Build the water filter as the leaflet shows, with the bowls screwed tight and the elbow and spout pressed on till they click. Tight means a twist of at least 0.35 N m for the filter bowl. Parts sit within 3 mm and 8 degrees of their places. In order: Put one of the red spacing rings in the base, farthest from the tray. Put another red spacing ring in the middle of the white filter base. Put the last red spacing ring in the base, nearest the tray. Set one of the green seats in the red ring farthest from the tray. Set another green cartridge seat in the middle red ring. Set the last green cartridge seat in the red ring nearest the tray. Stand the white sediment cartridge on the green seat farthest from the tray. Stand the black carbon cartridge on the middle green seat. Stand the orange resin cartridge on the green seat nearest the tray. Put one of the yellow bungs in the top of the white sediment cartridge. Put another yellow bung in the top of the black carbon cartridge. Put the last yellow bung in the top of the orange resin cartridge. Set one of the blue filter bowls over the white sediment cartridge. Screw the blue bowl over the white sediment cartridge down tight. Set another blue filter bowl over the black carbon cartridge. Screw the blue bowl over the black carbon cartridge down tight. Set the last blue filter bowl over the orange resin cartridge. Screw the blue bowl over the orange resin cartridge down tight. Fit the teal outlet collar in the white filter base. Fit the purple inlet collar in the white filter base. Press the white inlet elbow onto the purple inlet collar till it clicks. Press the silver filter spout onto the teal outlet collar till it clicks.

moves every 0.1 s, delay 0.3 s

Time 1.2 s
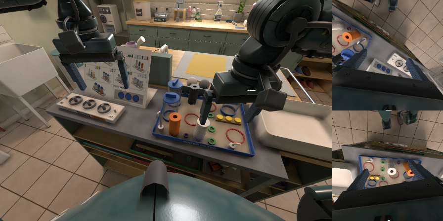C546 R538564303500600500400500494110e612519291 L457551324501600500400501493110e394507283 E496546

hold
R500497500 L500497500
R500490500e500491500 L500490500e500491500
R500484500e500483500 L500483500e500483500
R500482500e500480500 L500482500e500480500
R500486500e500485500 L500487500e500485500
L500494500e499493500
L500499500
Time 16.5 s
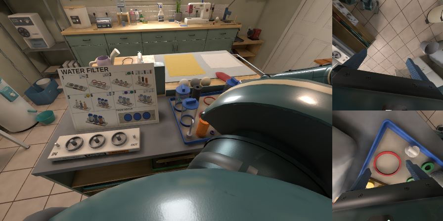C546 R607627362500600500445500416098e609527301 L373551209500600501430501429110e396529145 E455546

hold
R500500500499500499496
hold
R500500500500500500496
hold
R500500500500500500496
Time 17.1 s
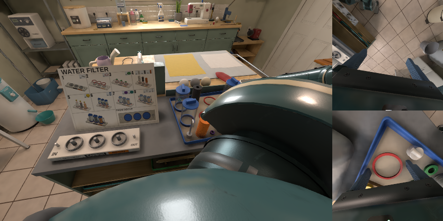C546 R607630362501600499446500416094e609528303 L373551209500600501430500429110e396529145 E455546

R500500500
R500500500500500500496
hold
R500500500500500500496
hold
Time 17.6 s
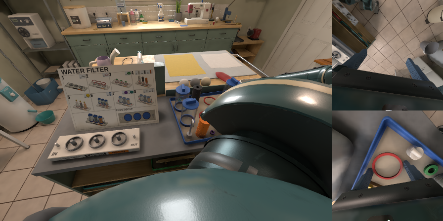C546 R607630362501600499446500416086e609528303 L373551209500600501430500429110e396529145 E455546

R500500500500500500496
R500500500500500500505
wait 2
R500487500
R500472500
R500458499
R499450498
R494446497e503484477
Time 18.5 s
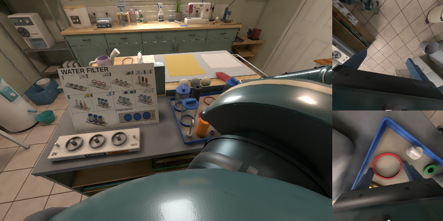C546 R607627362501600499446500416081e609527302 L373551209500600501430500429110e396529145 E455546

R487448495
R475456491500499501500
R463466486
R454479483
R449490482
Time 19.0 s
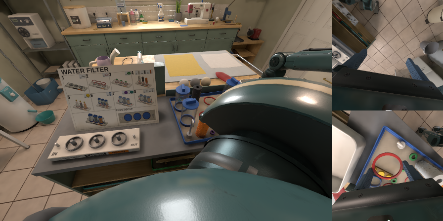C546 R605601361501600500445501416081e610518291 L373551209500600501430500429110e396529145 E455546

R447497483
R446500483499500501500e498499508
R446502483e498502514
R446502483e497503518
R446501484e496505523
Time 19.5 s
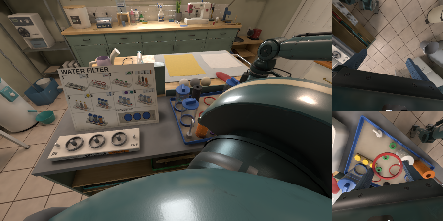C546 R581591353501600500446501416081e609512287 L373551209500600501430500429110e396529145 E455546

R446501485
R446501485499500500500
R447501485
R446501486
R446501487
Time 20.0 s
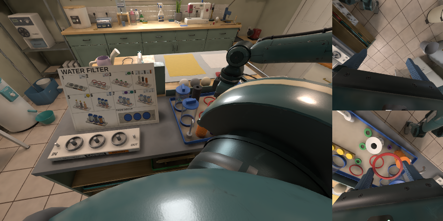C546 R551591344501600500446501416081e607514298 L373551209500600501430500429110e396529145 E455546

R446501487
R446501487
R445501488
R446501489e442551542
R445501489e435544534
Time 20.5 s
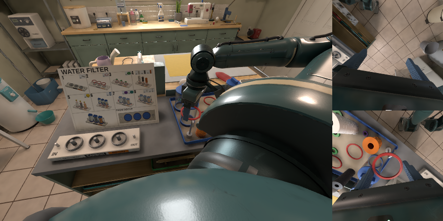C546 R522592336501600500446500416081e596529324 L373551209500600501430500429110e396529145 E455546

R445501490500499500500e432535526
R444502490e433521520
R444501490e437504516
R445500490e442491512
R445500492e445488507
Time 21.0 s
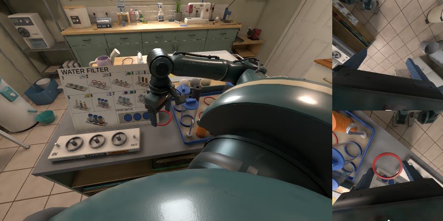C546 R492593330500600500446500416081e564554345 L373551209500600501430500429110e396530145 E455546

R445500493e446494501
R444501493
R445501493
R445501494
R444501495500500501500
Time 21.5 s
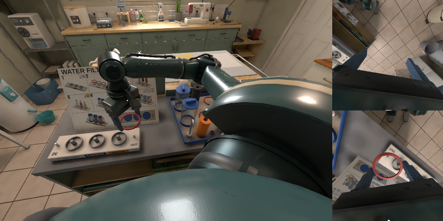C546 R462593325501600500446500416081e531553350 L373551209500600501430500429110e396529145 E455546

R444501495
R444501496
R444503497
R445510498
R448519498
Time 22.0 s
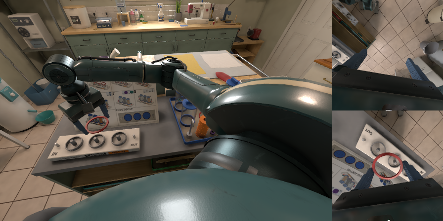C546 R432593321501600500446501416081e503552343 L373551209500600501430500429110e396529145 E455546

R458531499
R468540500500500502500
R482541501
R492534502
R498520502
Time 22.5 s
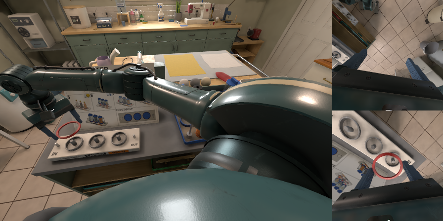C546 R405601319502600500446501416081e479550325 L373551209500600501430500429110e396529145 E455546

hold
hold
hold
R500509497
R500516495
